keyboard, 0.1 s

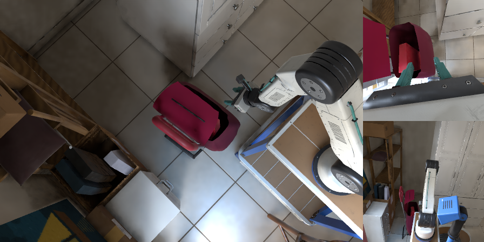R 199 1438 319, -43 88 22, 57 7 82, 52. Camera 2151, 0 99 15, 100 0 0

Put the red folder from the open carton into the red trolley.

-
